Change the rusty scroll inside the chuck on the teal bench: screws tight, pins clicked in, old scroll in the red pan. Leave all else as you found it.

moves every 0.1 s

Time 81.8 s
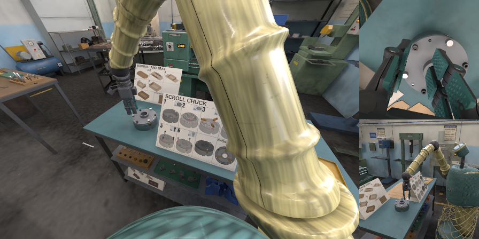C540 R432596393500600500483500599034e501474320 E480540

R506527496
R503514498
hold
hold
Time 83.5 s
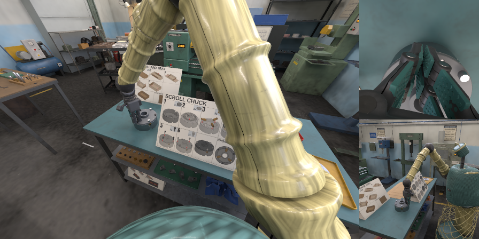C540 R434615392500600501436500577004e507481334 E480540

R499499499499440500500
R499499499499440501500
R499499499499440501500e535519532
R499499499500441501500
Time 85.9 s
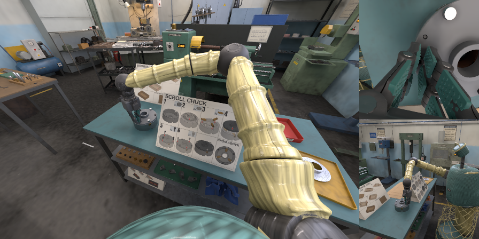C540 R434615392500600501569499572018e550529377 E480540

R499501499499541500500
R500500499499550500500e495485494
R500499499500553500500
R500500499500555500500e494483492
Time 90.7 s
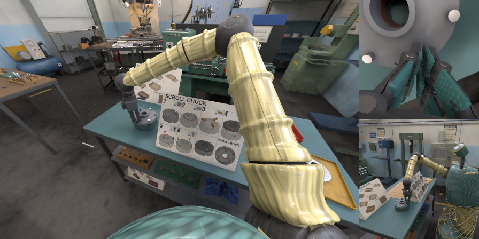C540 R434614392500600501548500412006e543511368 E480540

R498500499500445500500
R498500499499445500500e510523512
R498500499499446501500
R498500500500446501500e510522511
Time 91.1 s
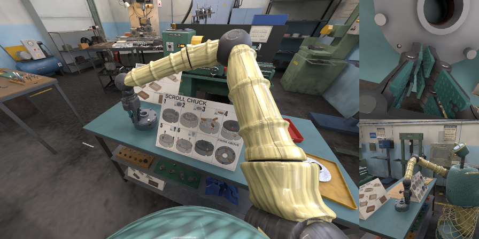C540 R434614392501600500597500475006e547519373 E480540

R498500499500446501500
R498500500500447500500e507518508
R498500499500448500500
R498500500500454501500e505516506
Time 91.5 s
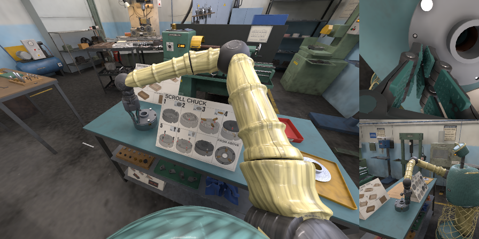C540 R434614392501600501590499544006e550527376 E480540

R498500500499464501513
R498500500500490501500
R498500499500519500500e498494498
R500500498500539500500
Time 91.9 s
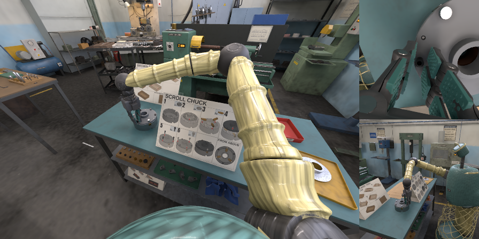C540 R434614392500600500576500565019e550529377 E480540

R501500500500548500500e497487495
R500499500500552500500
R500500500499553500500e494484493
R499499499500554500500
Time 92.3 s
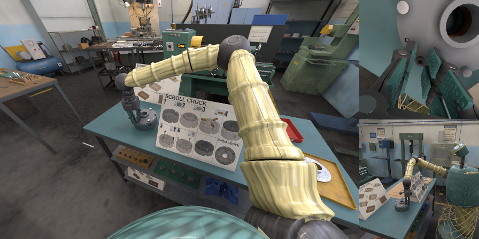C540 R434614392500600500600500496019e548522374 E480540

R500500499500554500500e493482491
R500499500500554500500
R500500500500554500500e492482490
R500499500500554500500
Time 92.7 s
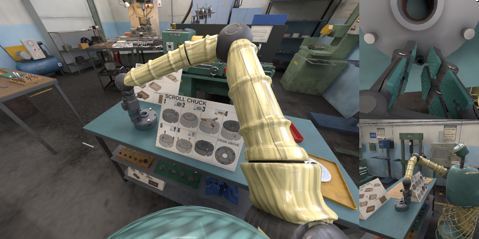C540 R434614392500600500573500431019e544514370 E480540

R500500499500555500500e489479487
R500499499500556500500
R500499500500557500500e485478485
R499499500500557500500
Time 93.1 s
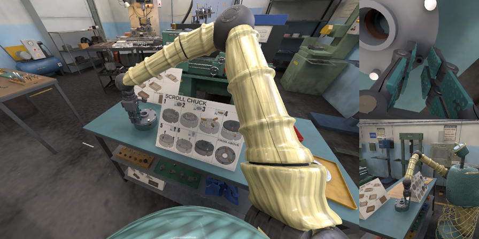C540 R434614392500600500499500400019e539504364 E480540

R500500500500558500500
R500500500500559500500e479476479
R500499499500559500500
R500500500500559500500e476478477
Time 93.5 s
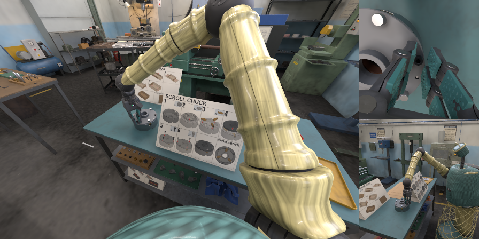C540 R434615392500600500416500446019e530494354 E480540

R500500500500559500500
R500500500500559500500
R500499500500560500500e470482472
R500499499500560500500
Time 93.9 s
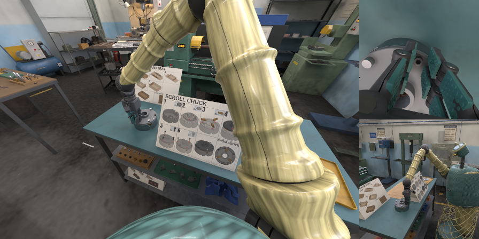C540 R434615392500600501402500521019e517485343 E480540

R501500500500559500500
R500499500500558500500e467489471
R499499500500551500500
R500500500500540500488
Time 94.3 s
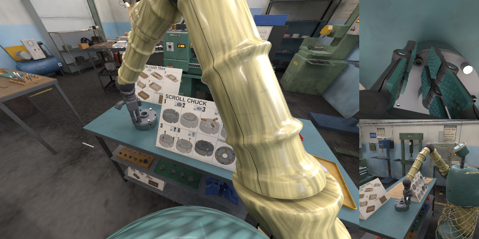C540 R434615392500600500461500592019e504480331 E480540

R500500500500513500500
R500500499500483500500e512503510
R500500500500459500500
R500500500500446500500e533509529
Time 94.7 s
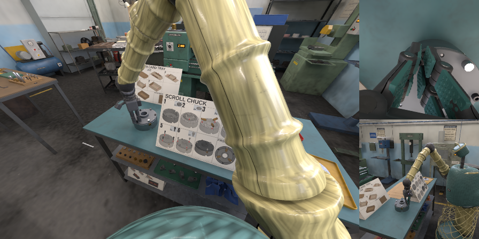C540 R434614392500600500448500586008e506480332 E480540

R499500499500441500500
R499499499500439500497e536515533
R499499499499439500500
R499499500499439501500
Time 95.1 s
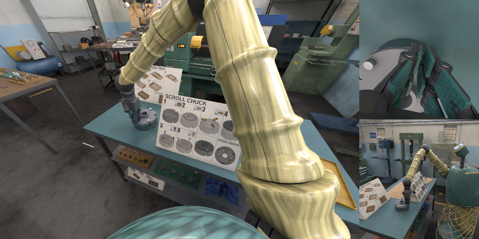C540 R434614392501600501403500525007e520486345 E480540

R499499499499440501500e533523530
R499499499500439501500
R499499500500439501500e528526527
R499499500499440500500
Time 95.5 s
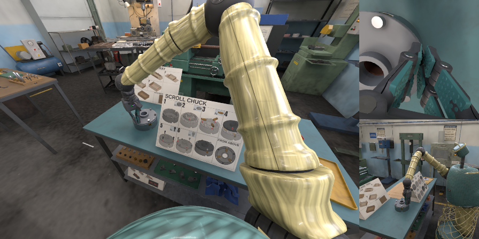C540 R434614392500600501427501432006e532496356 E480540

R498499500499441500500e523527524
R498499499500443501500
R498499499500443501500e519525518
R498499499500443501500
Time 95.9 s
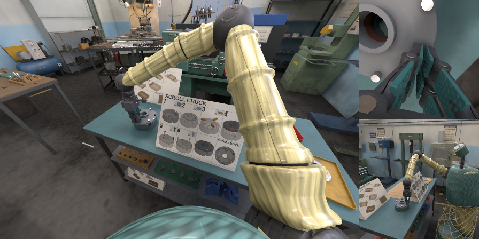C540 R434615392501600501494501400004e540506365 E480540

R498499500499444501500e515525516
R498499500500445501500
R498499500500445501500e512522513
R498499499500445500500
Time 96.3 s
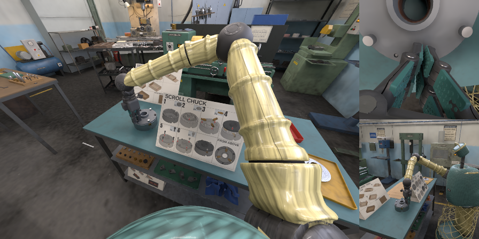C540 R434615392500600501577500436004e545516371 E480540

R498499500500445500500e510522511
R498499499500445501500
R498499500500446501500e509520509
R498499500500447501500
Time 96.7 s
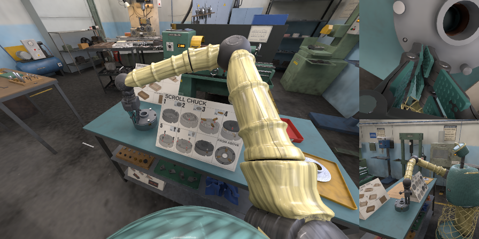C540 R434614392501600501599499512004e549524375 E480540

R498499500500448500500e506518507
R498499500500452500500
R498499500499460501500
R498499500500474501500e503509504
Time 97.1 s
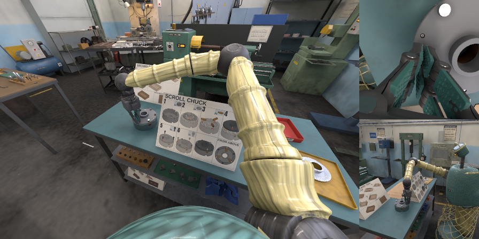C540 R434614392501600501573499568004e551530377 E480540

R498499500500489501500
hold
hold
R498499500500515500513
